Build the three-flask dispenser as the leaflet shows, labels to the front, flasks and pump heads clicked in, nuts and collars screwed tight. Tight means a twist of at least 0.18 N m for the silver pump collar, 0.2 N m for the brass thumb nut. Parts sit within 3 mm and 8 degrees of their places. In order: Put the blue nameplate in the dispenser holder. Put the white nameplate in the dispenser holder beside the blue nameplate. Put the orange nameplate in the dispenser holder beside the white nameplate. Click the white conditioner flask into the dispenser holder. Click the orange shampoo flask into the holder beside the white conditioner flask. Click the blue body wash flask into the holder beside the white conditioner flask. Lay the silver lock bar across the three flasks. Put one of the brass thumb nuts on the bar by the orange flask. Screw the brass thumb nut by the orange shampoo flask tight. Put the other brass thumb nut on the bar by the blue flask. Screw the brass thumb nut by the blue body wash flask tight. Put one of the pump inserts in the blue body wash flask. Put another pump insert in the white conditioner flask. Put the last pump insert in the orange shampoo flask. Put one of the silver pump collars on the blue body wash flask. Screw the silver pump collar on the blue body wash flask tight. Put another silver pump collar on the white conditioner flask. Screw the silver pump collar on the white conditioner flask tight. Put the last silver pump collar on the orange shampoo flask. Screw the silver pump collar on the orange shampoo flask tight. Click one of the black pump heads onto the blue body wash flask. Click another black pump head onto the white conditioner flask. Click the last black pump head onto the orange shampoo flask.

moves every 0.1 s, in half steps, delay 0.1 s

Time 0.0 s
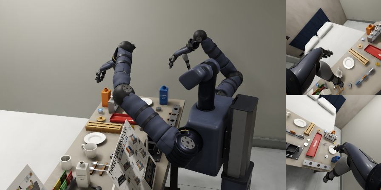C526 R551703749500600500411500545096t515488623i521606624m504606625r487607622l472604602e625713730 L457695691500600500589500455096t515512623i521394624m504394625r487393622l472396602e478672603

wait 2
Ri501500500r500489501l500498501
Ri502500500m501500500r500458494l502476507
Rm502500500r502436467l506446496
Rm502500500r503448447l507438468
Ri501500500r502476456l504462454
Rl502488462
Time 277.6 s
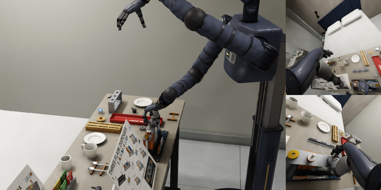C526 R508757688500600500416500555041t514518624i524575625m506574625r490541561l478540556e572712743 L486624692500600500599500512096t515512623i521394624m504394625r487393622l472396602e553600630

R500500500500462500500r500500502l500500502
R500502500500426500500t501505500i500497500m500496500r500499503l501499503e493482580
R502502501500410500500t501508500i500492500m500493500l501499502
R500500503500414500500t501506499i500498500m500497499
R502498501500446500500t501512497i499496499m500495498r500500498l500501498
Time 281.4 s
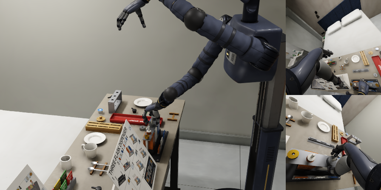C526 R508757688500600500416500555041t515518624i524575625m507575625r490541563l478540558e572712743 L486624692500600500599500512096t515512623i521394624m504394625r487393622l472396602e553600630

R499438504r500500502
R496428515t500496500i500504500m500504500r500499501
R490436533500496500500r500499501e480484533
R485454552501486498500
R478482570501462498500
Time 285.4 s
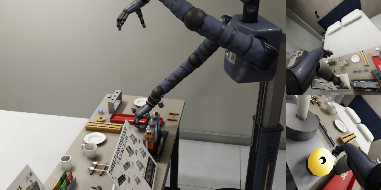C526 R496785729500600500404500470028t515526624i524570625m506569625r490541558l479541553e578703778 L486624692500600500599500512096t515512623i521394624m504394625r487393622l472396602e553600630

R501426496r499501499e497472534
R502420488e495474530
R503420481
R503422471r500501499
R504426464
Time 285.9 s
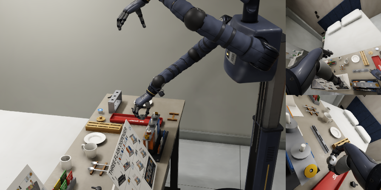C526 R496765726500600500404500471028t515526624i524570625m506569625r490542557l478541551e577697786 L486624692500600500599500512096t515512623i521394624m504394625r487393622l472396602e553600630

R507434451500498500500
R508438441500494500500
R509444424500488500500
R511448410500482500500
R514458397498480499500e460506451
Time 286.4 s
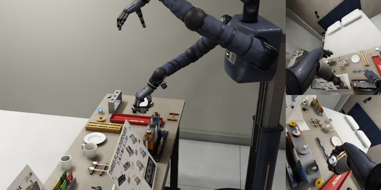C526 R498748709499600500407499464028t515526624i524570625m506569625r490542556l478541551e572696783 L486624692500600500599500512096t515512623i521394624m504394625r487393622l472396602e553600630

R514466394498482499500e458508441
R515470392500484500500e460512432
R515472395500486500500e463512429
R512480405500488500500
R510494420500488500500
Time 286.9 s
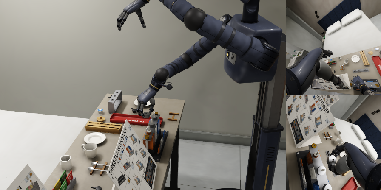C526 R502739681500600500413500450028t515526624i524570625m506569625r490542556l478541551e562699767 L486624692500600500599500512096t515512623i521394624m504394625r487393622l472396602e553600630

R507512451
R503526481t500515496r500501499
R503522497
hold
hold
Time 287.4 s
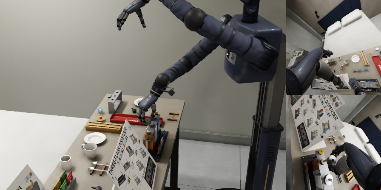C526 R503743672500600500415500447028t514526624i524570625m506569625r490543556l478541551e560701757 L486624692500600500599500512096t515512623i521394624m504394625r487393622l472396602e553600630

hold
R502502494
R506506490502500501500
R508508488
R508508488502500501500
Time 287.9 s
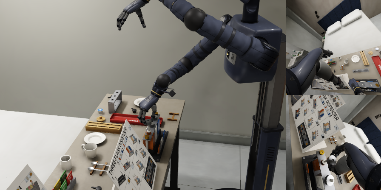C526 R504744671499600500415500447028t514526624i524570625m506569625r490543556l478541551e560701757 L486624692500600500599500512096t515512623i521394624m504394625r487393622l472396602e553600630

R505510494
R503512497
R500518500
R500522500
R500524500
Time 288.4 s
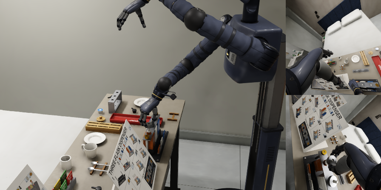C526 R505747669499600501415500447028t514526624i524570625m506569625r490543556l478541551e561703755 L486624692500600500599500512096t515512623i521394624m504394625r487393622l472396602e553600630

R500522500
R500522500
R500520500
R500520500
R500520500
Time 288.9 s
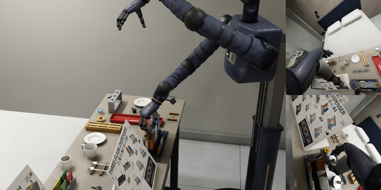C526 R505753669499600501415500447028t514526624i524570625m506569625r490543556l478541551e563704754 L486624692500600500599500512096t515512623i521394624m504394625r487393622l472396602e553600630

R500512500
hold
hold
Rt502516496
R500504500500508500500
R497502500498544499500e516516469
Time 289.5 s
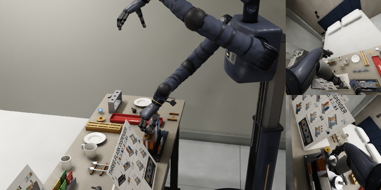C526 R504755669499600501415499447028t514526624i523570625m506569625r490543556l478541551e563705754 L486624692500600500599500512096t515512623i521394624m504394625r487393622l472396602e553600630

R497502500500582497500t502512498i499494499m500495499
R497500500500602497500t501504499i500498499m500498499
R497500500500600500500t500499500i500501500m500501500e522522406
R497500500502562501500t500498500i500503500m500502500
R499498502502524501500t500498500i500504500m500504500
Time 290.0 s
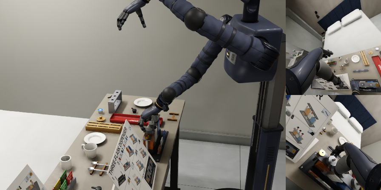C526 R504755669500600499401501512030t514524624i524570625m506570625r490543556l478541551e570711737 L486624692500600500599500512096t515512623i521394624m504394625r487393622l472396602e553600630

Rt501497500i500505500m500505500
Rt502496500i500503500r500498504l500500503
R500500500r500499504l500499503
Rr500498507l501498506
hold
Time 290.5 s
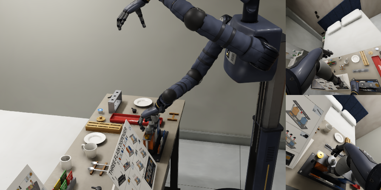C526 R504755670500600500403500523041t515519624i524575625m506575625r490541559l478541553e570711734 L486624692500600500599500512096t515512623i521394624m504394625r487393622l472396602e553600630

Rr500500504l500500503
R496498502t500497500i500503500m500503500r500500502l500500502
R489498504r500500502l500500502
R481498497t500498500
R476500482r500500502
